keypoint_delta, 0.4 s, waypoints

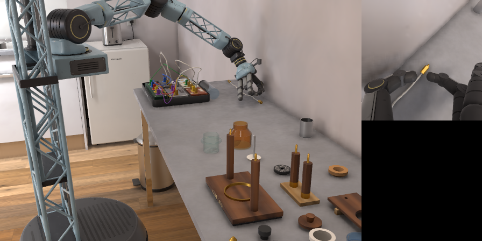R 371 560 1930, 42 78 -46, -62 -12 -78, 20, tips 0 -23 158, 30 124 158, 0 21 160, -30 124 157. Base. Camera 599, -1 33 94, 100 3 0

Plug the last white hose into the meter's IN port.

R500504500504501505496500496t500497500i500501499m500503499r500500500 B500500500
